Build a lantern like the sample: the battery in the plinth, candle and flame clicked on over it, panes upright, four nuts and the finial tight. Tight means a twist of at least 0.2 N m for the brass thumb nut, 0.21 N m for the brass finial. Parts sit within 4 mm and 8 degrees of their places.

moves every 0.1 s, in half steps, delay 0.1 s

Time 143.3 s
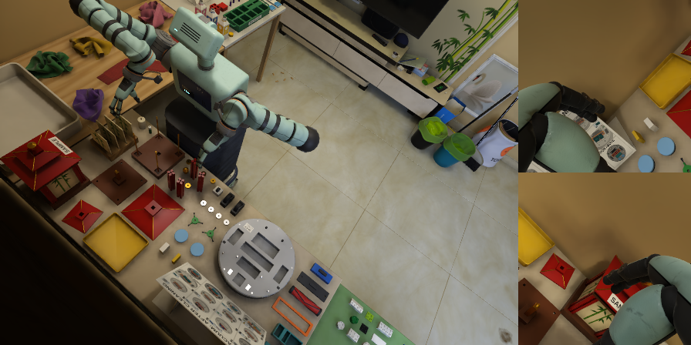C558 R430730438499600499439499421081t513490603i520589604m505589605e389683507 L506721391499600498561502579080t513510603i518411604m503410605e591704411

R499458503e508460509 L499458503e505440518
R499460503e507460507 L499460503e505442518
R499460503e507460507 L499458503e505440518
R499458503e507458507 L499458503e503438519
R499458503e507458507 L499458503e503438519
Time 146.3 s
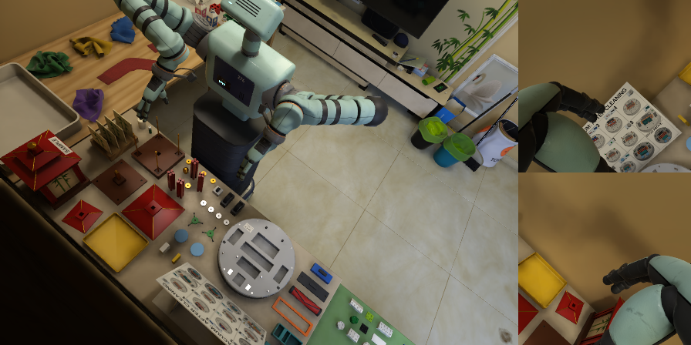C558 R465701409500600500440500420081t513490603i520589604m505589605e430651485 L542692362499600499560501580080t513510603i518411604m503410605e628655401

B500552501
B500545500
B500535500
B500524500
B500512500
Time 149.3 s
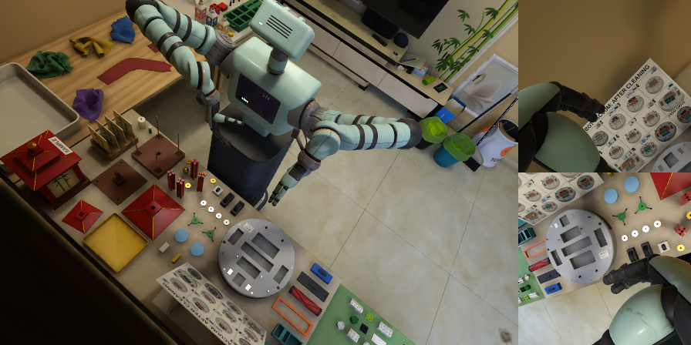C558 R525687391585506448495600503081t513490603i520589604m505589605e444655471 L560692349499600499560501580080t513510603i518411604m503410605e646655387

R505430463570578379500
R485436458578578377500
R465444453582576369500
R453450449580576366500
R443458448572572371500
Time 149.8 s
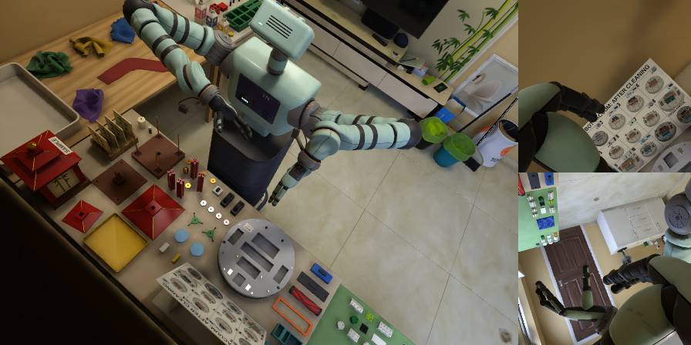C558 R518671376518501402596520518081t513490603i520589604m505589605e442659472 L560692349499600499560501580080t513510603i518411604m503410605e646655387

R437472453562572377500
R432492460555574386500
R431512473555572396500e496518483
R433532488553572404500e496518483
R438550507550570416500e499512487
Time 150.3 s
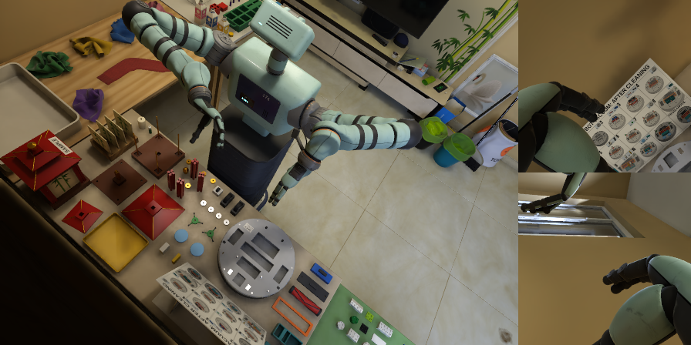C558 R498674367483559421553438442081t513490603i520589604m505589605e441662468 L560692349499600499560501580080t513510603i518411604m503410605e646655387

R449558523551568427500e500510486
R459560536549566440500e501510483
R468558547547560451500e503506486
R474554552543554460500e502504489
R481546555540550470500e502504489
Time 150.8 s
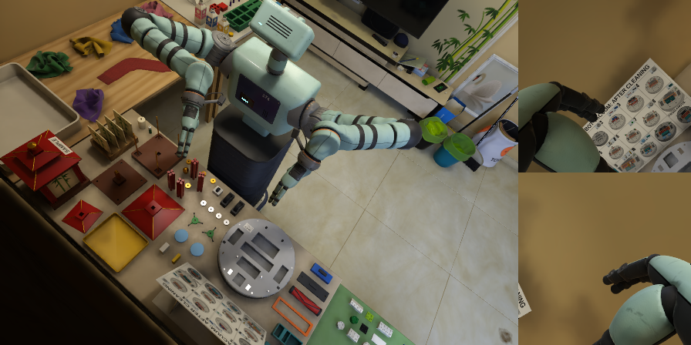C558 R487692378492593465476464410081t513490603i520589604m505589605e441665465 L560692349499600499560501580080t513510603i518411604m503410605e646655387

R485536555536544479500e504502488
R490528551531536485500e504504488
R493520545527528490500e504502491
R494514539523522495500e504502491
R495508534517518496500e504504491
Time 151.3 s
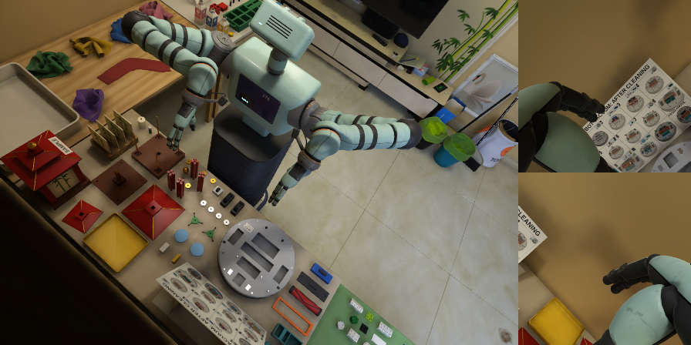C558 R485700391499600493445494417081t513490603i520589604m505589605e442666463 L560692349499600499560501580080t513510603i518411604m503410605e646655387

R497504525513512499500e501502494
R498502515509506499500e502500496
R498500508504504500500e501502497
R499498506
hold
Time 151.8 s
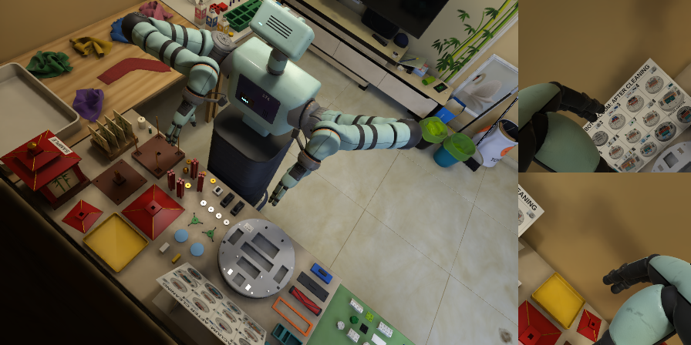C558 R484701395500600500439500420081t513490603i520589604m505589605e442667462 L560692349499600499560501580080t513510603i518411604m503410605e646655387

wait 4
R502496506
R502494506
hold
hold
hold
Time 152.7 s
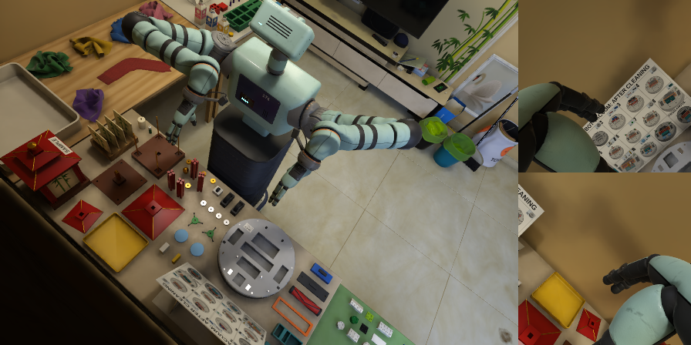C558 R484701395500600500439500420081t513490603i520589604m505589605e442666463 L560692349499600499560501580080t513510603i518411604m503410605e646655387

Re497512495
Re493530485
Re493542478
R497498507t500502501i500495501m500497500e491546482
R487502527t500508501i500489501m500492500e485534507
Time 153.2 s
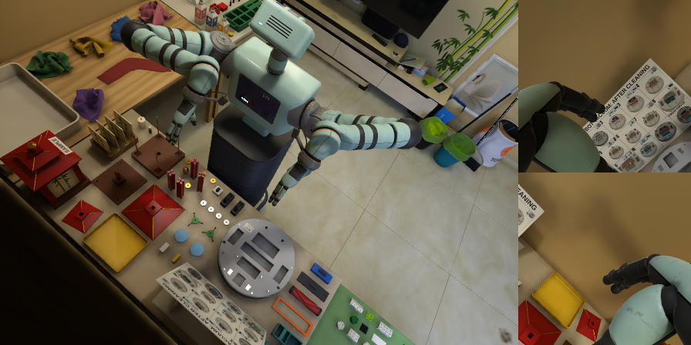C558 R484701395500600500439500420081t513490603i520587605m505589605e440674459 L560692349499600499560501580080t513510603i518411604m503410605e646655387

R475502549t500512501i500486501m500488500
R461502572t500511501i500488500m500488500
R453504590t500509500i500489500m500488500
R446506601t500505499i500489500m500488500e468520610
R442506606t500503498i500496500m500488500e475526628
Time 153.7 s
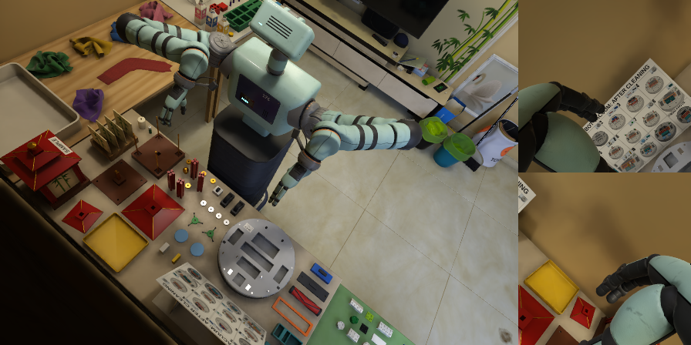C558 R473702415500600499439499420052t513505605i520568606m505570605e432678481 L560692349499600499560501580080t513510603i518411604m503410605e646655387

R440506607t500508500i500495500m500495500e487526646
R443504603t500511500m500496500e504526647
R456504583t500508500i500494499m500496499e517518622
R468502558t500499500i500499500m500498500
R474502548t500502500
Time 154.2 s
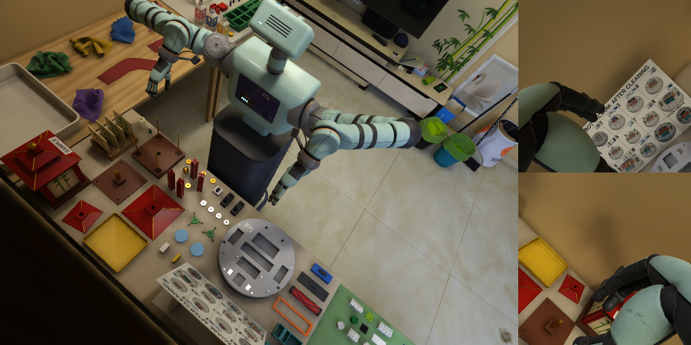C558 R459704439500600499440500420035t513514605i520561605m505562605e433684516 L560692349499600499560501580080t513510603i518411604m503410605e646655387

R475502547t501511498i500496499m500496499e537496583
R476502548t500503500i500499500m500499500e525524562
R473502555i500501500m500501500
R466502562
R463504564
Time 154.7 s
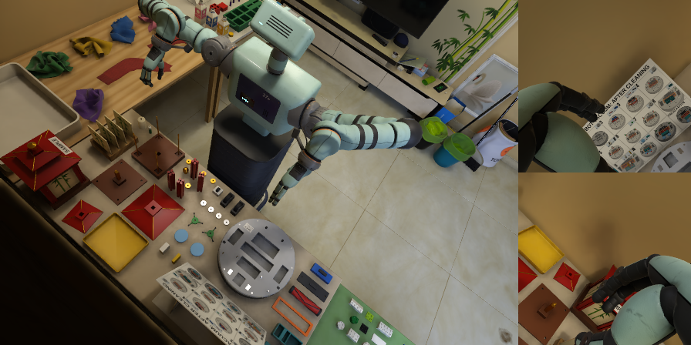C558 R453705451500600499440500420032t513517605i520561605m505561605e438691531 L560692349499600499560501580080t513510603i518411604m503410605e646655387

R455514578
R449526592503500501500e541608550
R449548592e561604558
R456568583e575600554
R467588564e577612527
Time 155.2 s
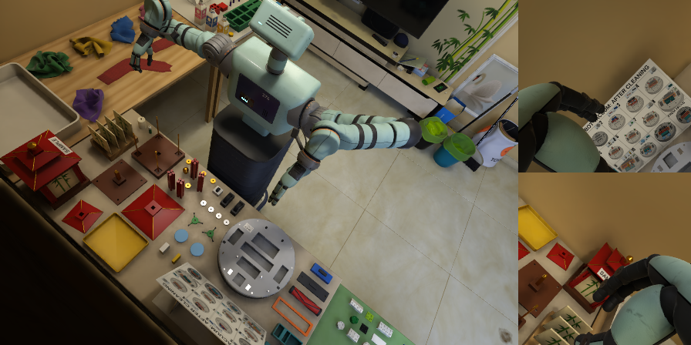C558 R438717476501600499440499420034t513516605i520562605m505562605e452726545 L560692349499600499560501580080t513510603i518411604m503410605e646655387

R479604542e577628494
R489614519e582626476
R496618505e592620458
R500618500501500502500e603622427
R502618496e610608413
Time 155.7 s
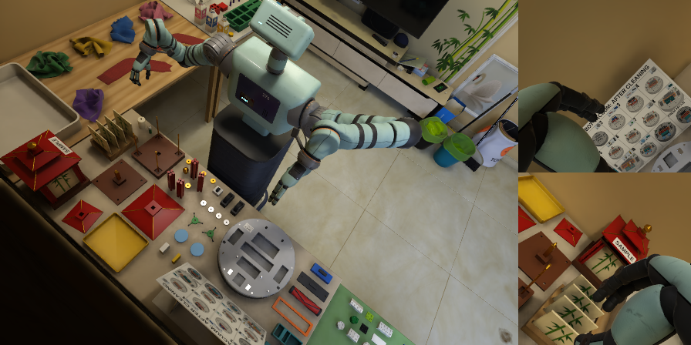C558 R434748483500600499439500420034t513516605i520562605m505562605e477761536 L560692349499600499560501580080t513510603i518411604m503410605e646654387

R501618494e613588399
R503620493e612562405
R505620492e605534442
R503618493e588510486
R501614494e569496511
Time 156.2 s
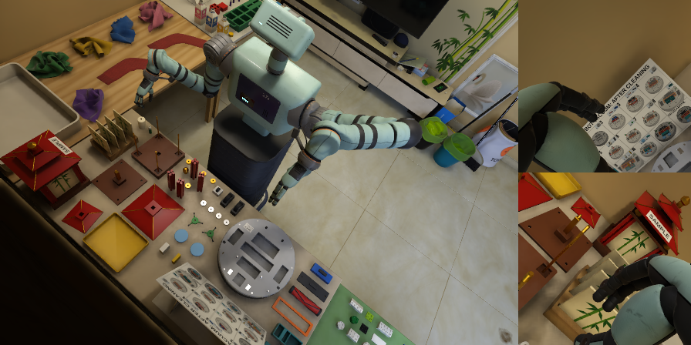C558 R435782483500600500439500420034t513516605i520562605m505562605e506775520 L560692349499600499560501580080t513510603i518411604m503410605e646655387

R501608494e550490523
R501592494e533488529
R501572494e515488531
R500556493e506490527
R502544492e501492521
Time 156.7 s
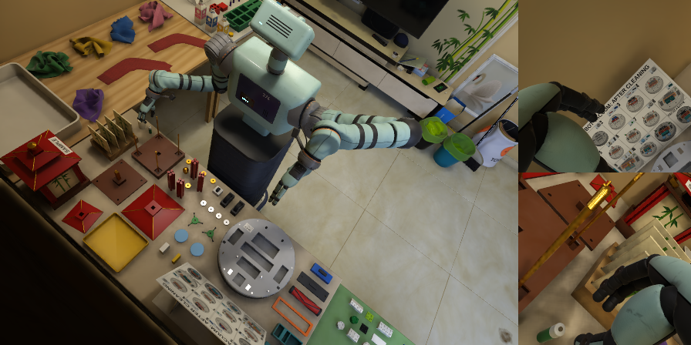C558 R435805483500600501439500420034t513516605i520562605m505562605e514772528 L560692349499600499560501580080t513510603i518411604m503410605e646655387

R501526494e500494512
hold
R501498497
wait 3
R499498498
R500498496
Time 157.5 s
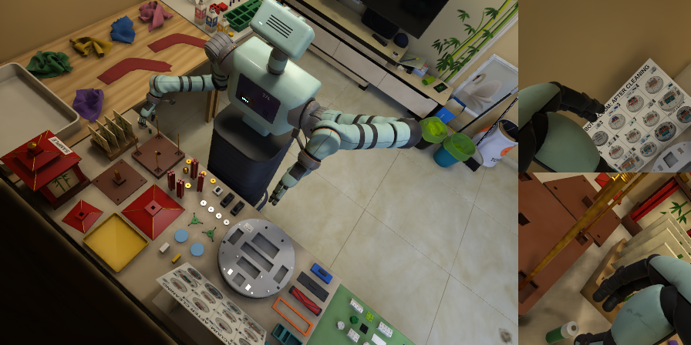C558 R435809482500600500440500420034t513516605i520562605m505562605e514771529 L560692349499600499560501580080t513510603i518411604m503410605e646654387

hold
hold
hold
R502516503e499494513
R503534505e496490524
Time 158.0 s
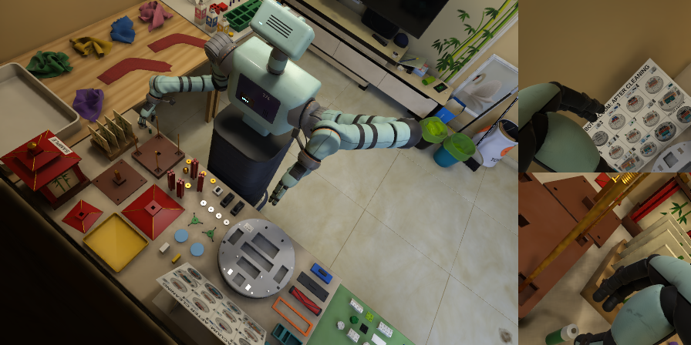C558 R435811482500600500440500420034t513516605i520562605m505562605e513770530 L560692349499600499560501580080t513510603i518411604m503410605e646654387

R502536506e493490526
R502532503e491490523
R501526502
R501520502
R500512500
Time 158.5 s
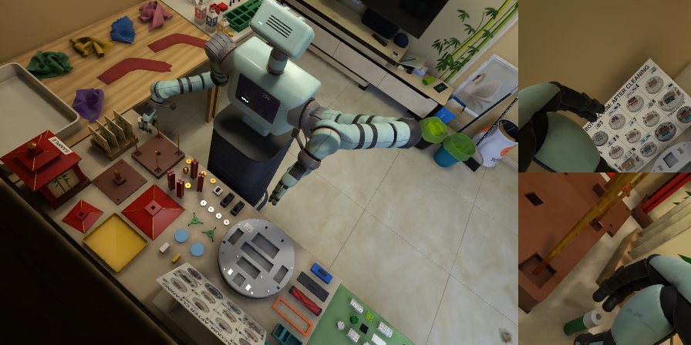C558 R435820483500600500440500420034t513516605i520562605m505562605e512769534 L560692349499600499560501580080t513510603i518411604m503410605e646655387

hold
hold
hold
Rt500506500i500495500m500495500
hold
Rt500506500i500495500m500495500
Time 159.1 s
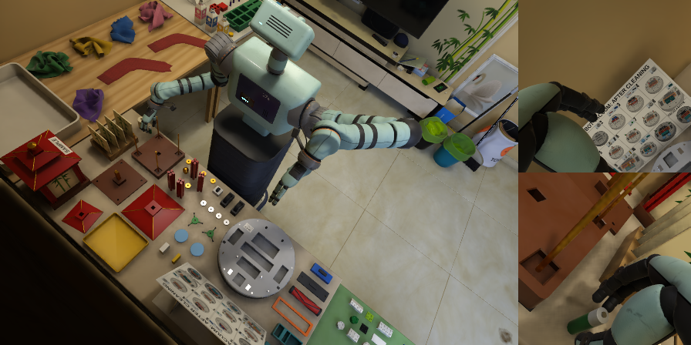C558 R435820483500600500440500420026t513520605i520559605m505559605e512769534 L560692349499600499560501580080t513510603i518411604m503410605e646655387

Rt500506500i500495500m500495500
Ri500495500m500495500
Rt500505500i500495500m500495500
Rt500506500i500495500m500495500
Rt500506500i500495500m500495500
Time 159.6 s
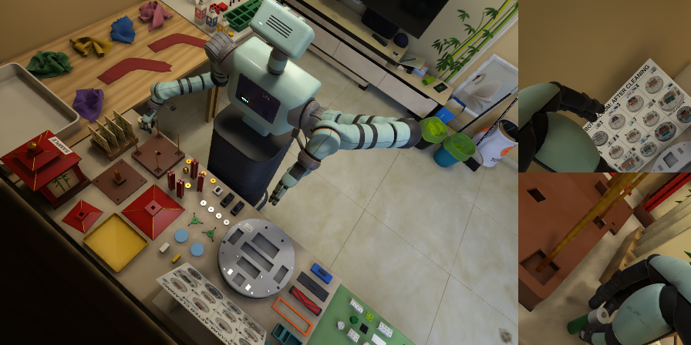C558 R435820483500600500440500420011t513527605i520552605m505552605e512769534 L560692349499600499560501580080t513510603i518411604m503410605e646655387

Rt500506500i500495500m500495500
Rt500503499i500499500m500499500
R500498500t500507498i499498499m500499499
Rt501511496i499496498m500497498
Rt501512495i499494497m500495497
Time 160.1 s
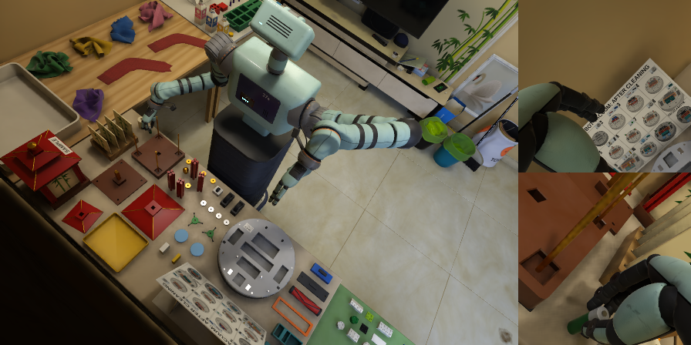C558 R435820483500600500440500420008t513530605i520550606m505550606e512769534 L560692349499600499560501580080t513510603i518411604m503410605e646655387

Rt501511496i499494498
Rt501511496i499493498m500494497
Rm499494498
R500494500
R500490500
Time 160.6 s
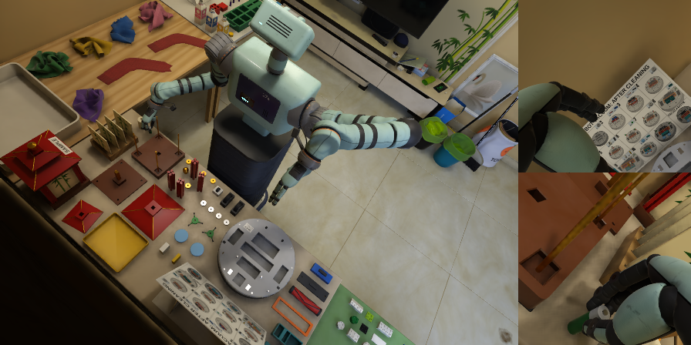C558 R435820483500600500440500420006t513531604i521549605m505549605e512769534 L560692349499600499560501580080t513510603i518411604m503410605e646655387

R500478500
R500462500
R500442500
R498420501
R498402501e475484528
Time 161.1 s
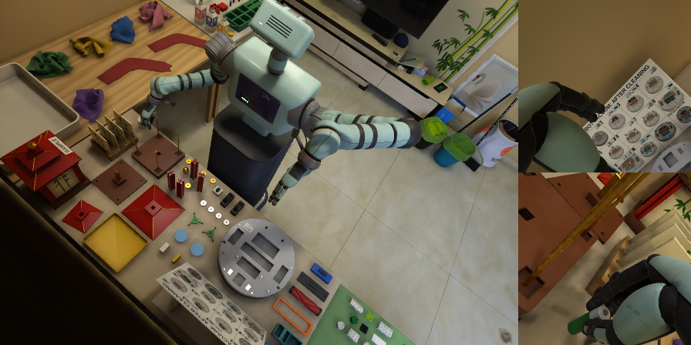C558 R435807483500600500440500420006t513531604i521549605m505549605e510766538 L560692349499600499560501580080t513510603i518411604m503410605e646655387

R498390501e466480532
R501384497e451472538
R503382493e438466540
R505384485e426462536
R509388470e412456530
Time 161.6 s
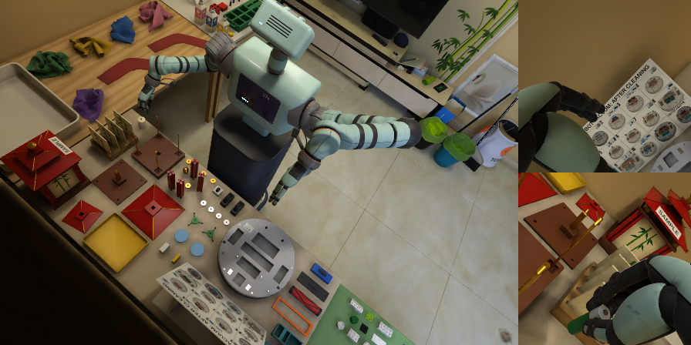C558 R436776481499600500440500420006t513531604i521549605m505549605e496759548 L560692349499600499560501580080t513510603i518411604m503410605e646655387

R515416464e421462515
R515462467e452480500
R513490468e462472510
R509494470e443420541
R509496473500502500500e408336568
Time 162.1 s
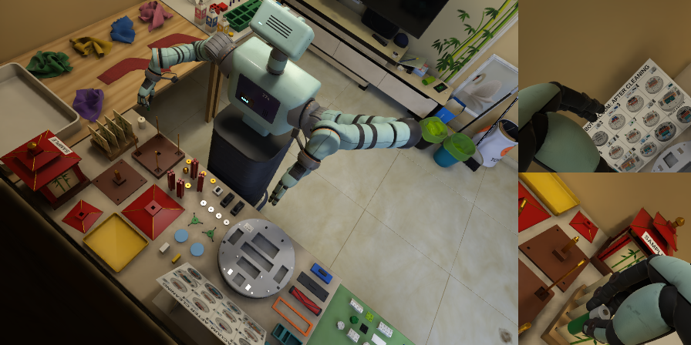C558 R439765472500600501439500420005t513531604i521549605m505549605e479746554 L560692349499600499560501580080t513510603i518411604m503410605e646655387

R510498475e386274549
R516506469497498499500e387272494
R526538452498496497500e406382449 Le500500500
R529574441498498497500e439528437
R520594447e480614454
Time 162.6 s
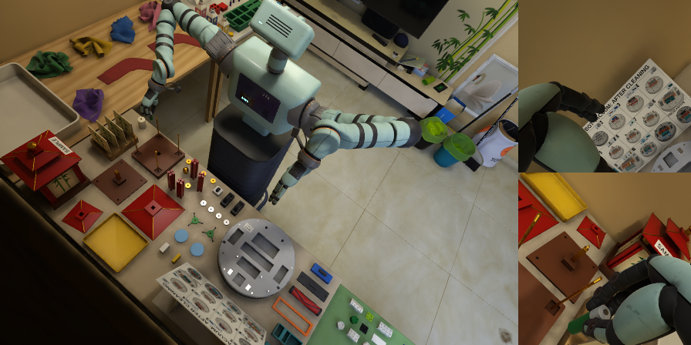C558 R444771463500600501439501420005t513531604i521549605m505549605e455706554 L560692349499600499560501580080t513510603i518411604m503410605e646654387

R520600454
R521598463
R518594469
R514580474
R512564478
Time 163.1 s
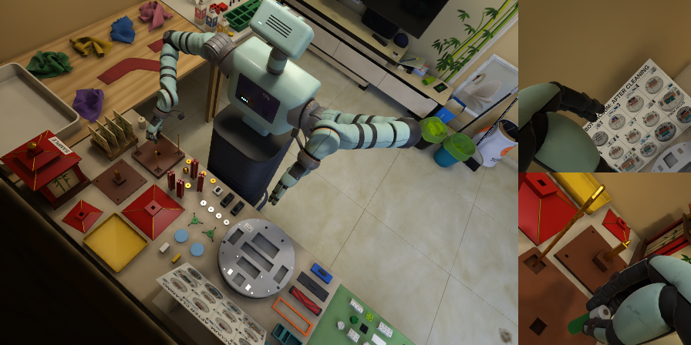C558 R449800451501600500439501421005t513531604i521549605m505549605e458741542 L560692349499600499560501580080t513510603i518411604m503410605e646654387

R508550483
R506540487
R505522492
hold
Rt500510497i498493497
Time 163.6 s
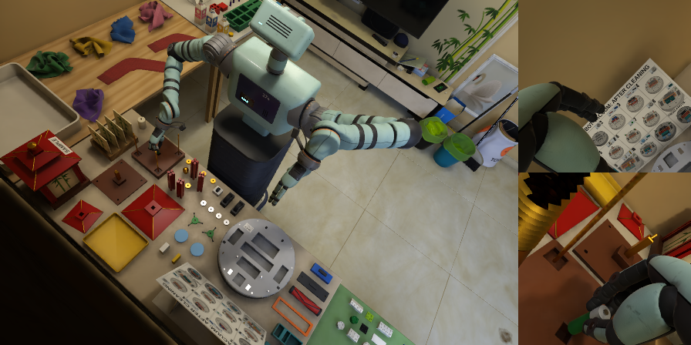C558 R450810448500600500439500420005t513531604i521549605m505549605e462748539 L560692349499600499560501580080t513510603i518411604m503410605e646654387

hold
hold
hold
R501498502
R502502503
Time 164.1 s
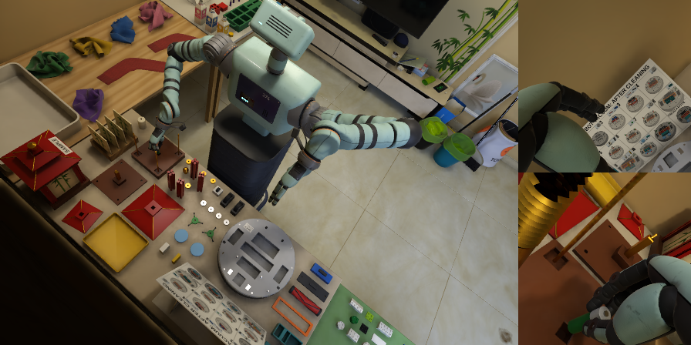C558 R450810448500600500439500420005t513530604i520548605m504549605e462748539 L560692349499600499560501580080t513510603i518411604m503410605e646654387

R503506505
R503508505
R501508502
R500508500
R500508500
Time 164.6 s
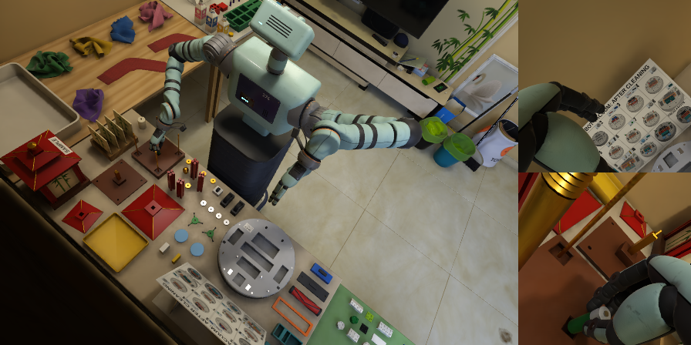C558 R451813449500600500439500420005t513530604i520548605m504549605e463749539 L560692349499600499560501580080t513510603i518411604m503410605e646654387

R501508502
R501508502
R500508500
R500508500
R501508502
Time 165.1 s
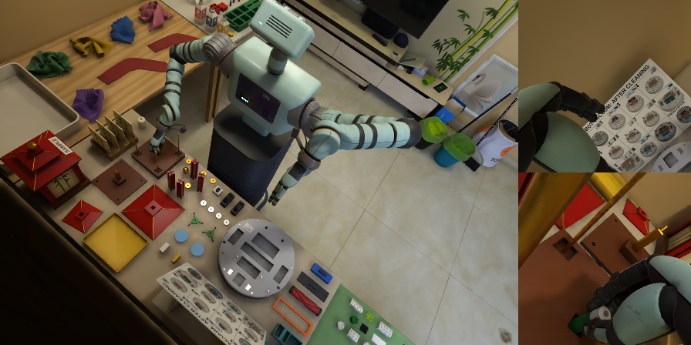C558 R450815449500600500439500420005t513530604i520548605m504549605e464750539 L560692349499600499560501580080t513510603i518411604m503410605e646654387

R501508502
R500508500
hold
hold
R501498502
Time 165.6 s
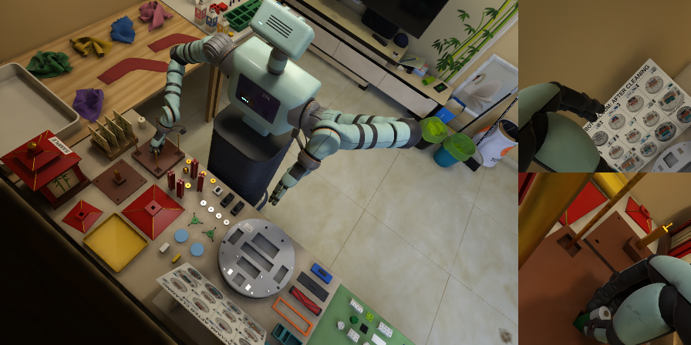C558 R451817449500600500439500420005t513530605i520548605m504549605e465751538 L560692349499600499560501580080t513510603i518411604m503410605e646654387

hold
R500498500
hold
hold
Rt501510497i498495499
